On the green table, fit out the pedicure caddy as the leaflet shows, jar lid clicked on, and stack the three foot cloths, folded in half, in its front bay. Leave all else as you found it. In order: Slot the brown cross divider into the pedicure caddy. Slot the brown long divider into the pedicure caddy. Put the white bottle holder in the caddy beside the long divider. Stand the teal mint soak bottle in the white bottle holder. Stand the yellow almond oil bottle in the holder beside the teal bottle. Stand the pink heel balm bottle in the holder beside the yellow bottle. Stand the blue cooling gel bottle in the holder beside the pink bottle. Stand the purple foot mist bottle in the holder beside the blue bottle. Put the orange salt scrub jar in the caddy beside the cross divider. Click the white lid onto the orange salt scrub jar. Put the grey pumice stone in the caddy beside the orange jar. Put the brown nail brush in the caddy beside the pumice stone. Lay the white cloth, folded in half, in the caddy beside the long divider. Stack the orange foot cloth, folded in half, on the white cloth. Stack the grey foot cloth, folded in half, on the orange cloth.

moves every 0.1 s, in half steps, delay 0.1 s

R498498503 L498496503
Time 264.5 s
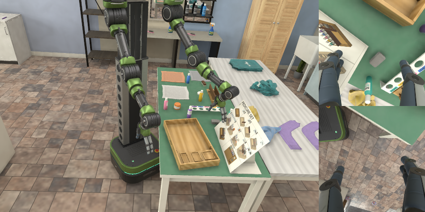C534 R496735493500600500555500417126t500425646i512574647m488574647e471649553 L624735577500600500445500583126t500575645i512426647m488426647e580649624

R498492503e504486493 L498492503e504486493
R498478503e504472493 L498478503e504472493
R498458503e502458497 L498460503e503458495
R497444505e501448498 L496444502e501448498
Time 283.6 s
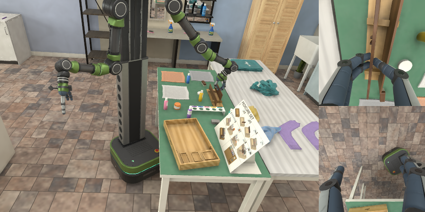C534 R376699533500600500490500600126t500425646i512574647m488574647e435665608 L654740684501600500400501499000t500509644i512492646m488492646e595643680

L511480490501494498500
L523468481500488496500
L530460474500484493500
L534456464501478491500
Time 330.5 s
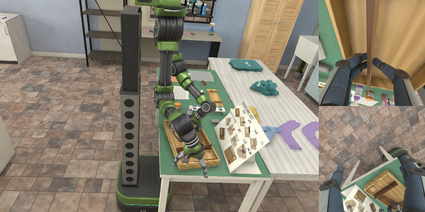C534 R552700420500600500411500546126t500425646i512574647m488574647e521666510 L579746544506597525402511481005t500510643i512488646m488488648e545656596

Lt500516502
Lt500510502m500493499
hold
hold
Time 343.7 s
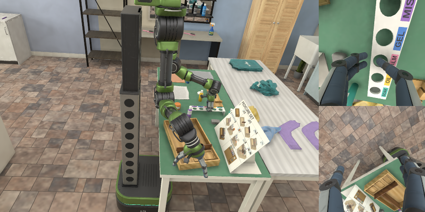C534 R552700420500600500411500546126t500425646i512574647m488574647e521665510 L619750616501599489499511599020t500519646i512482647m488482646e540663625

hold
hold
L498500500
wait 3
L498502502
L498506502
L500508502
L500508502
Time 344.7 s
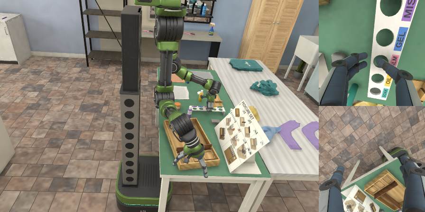C534 R552700420500600500411500546126t500425646i512574647m488574647e521665510 L619751616501599489499511599020t500519646i512482647m488482646e541663625

hold
hold
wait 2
Lt500495500i500505500m500505500
hold
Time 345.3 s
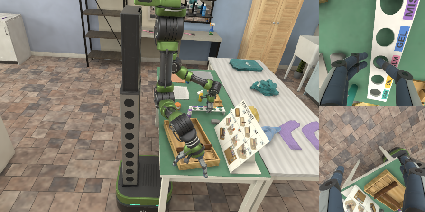C534 R552700420500600500411500546126t500425646i512574647m488574647e521665510 L619752616501599489499511599020t500519646i512482647m488482646e541663625

Lt500495500i500505500
Lt500495500i500505500m500505500
Lt500495500i500505500m500505500
Lt500495500i500505500m500505500
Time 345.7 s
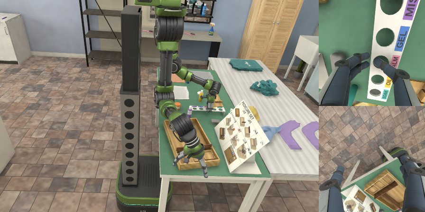C534 R552700420500600500411500546126t500425646i512574647m488574647e521665510 L619752616501599489499511599008t500513646i512488647m488488647e541663625

Lt500495500i500506500m500505500
Lt500500499i500506500m500501500
Lt500493497i500505498m500505498
Lt500483490i500513493m500513493
Lt500473484i500520488m500520489
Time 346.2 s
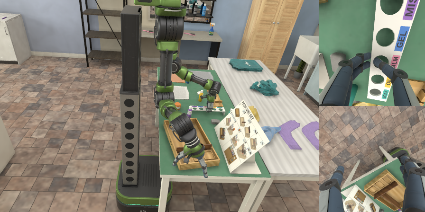C534 R552700420500600500411500546126t500425646i512574647m488574647e521665510 L619752616501599489499511599002t500510646i512492647m488491647e541663625

Lt500472483i500522488m500521489
Lt500474484m500521489
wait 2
L498494502
L498490502
L498486502
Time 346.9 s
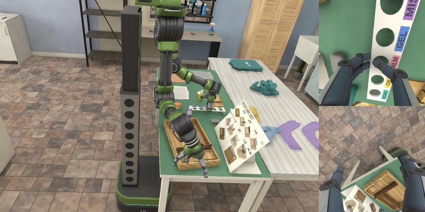C534 R552700420500600500411500546126t500425646i512574647m488574647e521665510 L619752616501599489499511599000t500508644i512492646m488492646e541663625

L496482502
L496482502
L498480500
L498482502
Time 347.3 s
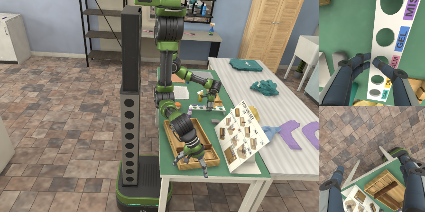C534 R552700420500600500411500546126t500425646i512574647m488574647e521665510 L619749616501599489499511599000t500508644i512492646m488492646e540663625

L498484502
L498488502
hold
hold
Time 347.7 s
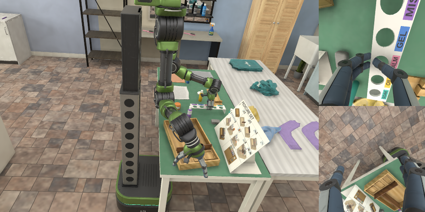C534 R552700420500600500411500546126t500425646i512574647m488574647e521665510 L619747616501599489499511599000t500508644i512492646m488492646e539664625

hold
hold
L500490502
L502480504t500475486i500522488
L510472508502498498500
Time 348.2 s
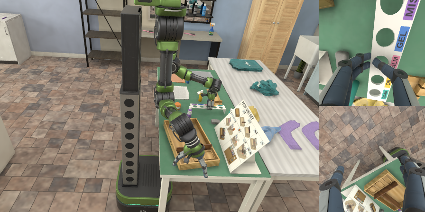C534 R552700420500600500411500546126t500425646i512574647m488574647e521665510 L619746616501599489499511599000t500508644i512492646m488492646e539664625

L518466511502494496500
L530462511500486494500
L538460505498480494500
L538460493496474494500
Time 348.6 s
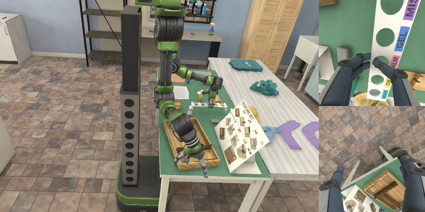C534 R552700420500600500411500546126t500425646i512574647m488574647e521665510 L622742617503599490496510599000t500508644i512492646m488492646e540664625

L535462481494470494500
L531464469492466494500
L523466463490464494500
L516468455488464496500
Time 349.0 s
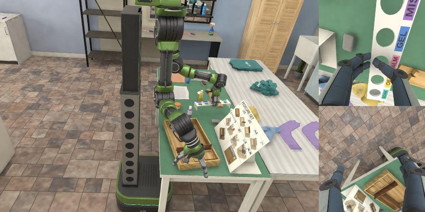C534 R552700420500600500411500546126t500425646i512574647m488574647e521665510 L628736615508599488481514597000t500508644i512492646m488492646e545662624

L510472454488464496500
L506476452488462498500
L502478452488462498500
L498482452488462500500
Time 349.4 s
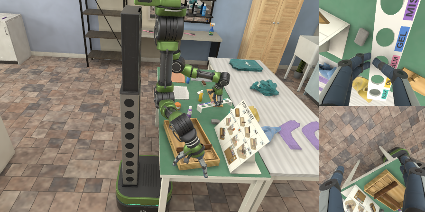C534 R552700420500600500411500546126t500425646i512574647m488574647e521665510 L631731607513598484462520590000t500508644i512492646m488492646e548661623

L494486452488464500500
L488488452488464500500
L484492455488462500500
L480494453488462502500
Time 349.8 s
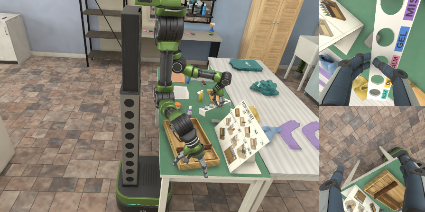C534 R552700420500600500411500546126t500425646i512574647m488574647e521665510 L631729599517597481444526579000t500508644i512492646m488492646e549661621

L478498451490462502500
L476500449490462502500
L472504447492462502500
L470506443492462504500t500476486i500523487m500522488
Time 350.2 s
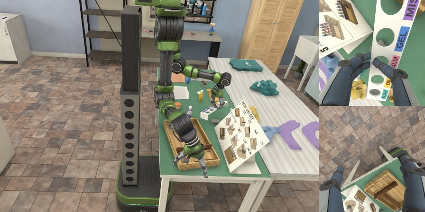C534 R552700420500600500411500546126t500425646i512574647m488574647e521665510 L628729591521596479429529564000t500508644i512492646m488492646e548661620

L468506439494462504500
L464506435494462506500
L462506435496462506500
L460504435498462506500
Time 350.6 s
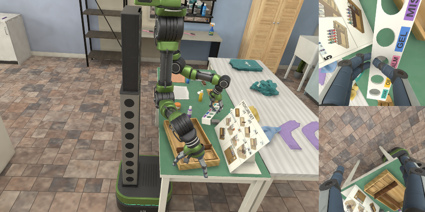C534 R552700420500600500411500546126t500425646i512574647m488574647e521665510 L624730581523595481416530546000t500508644i512492646m488492646e547661618

L458502435498462508500
L456498437500462508500
L456494441500462510500
L456490443502464510500
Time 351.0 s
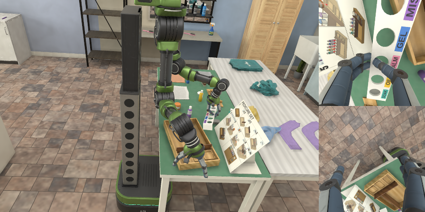C534 R552700420500600500411500546126t500425646i512574647m488574647e521665510 L617731571523596485407526527000t500508644i512492646m488492646e546661616

L456488447502464512500
L456486451504466512500
L458486455504468512500
L459490457504470512500
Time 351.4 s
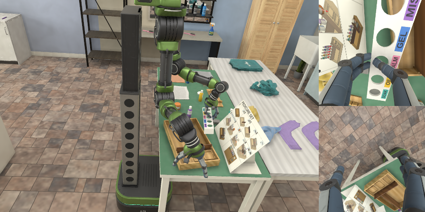C534 R552700420500600500411500546126t500425646i512574647m488574647e521665510 L610729562520598492403521508000t500508644i512492646m488492646e545661613

L459492459504472510500
L457498461504476510500
L459502463504478508500
L459506467504480508500
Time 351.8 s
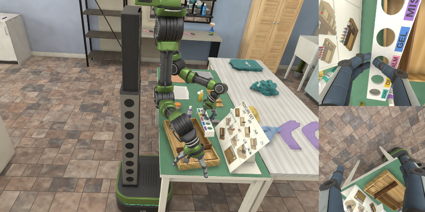C534 R552700420500600500411500546126t500425646i512574647m488574647e521665510 L604728555515599498401515493000t500508644i512492646m488492646e545660610

L461508471504484506500
L467510477502486504500
L471512481502490504500
L480514487502492502500
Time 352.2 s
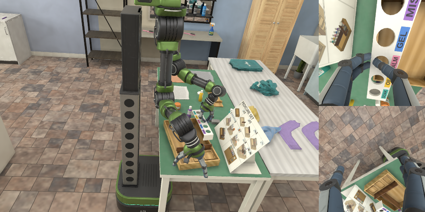C534 R552700420500600500411500546126t500425646i512574647m488574647e521665511 L598730550512599502402512484000t500508644i512492646m488492646e544660608

L486514492500494502500
L492510496
hold
hold
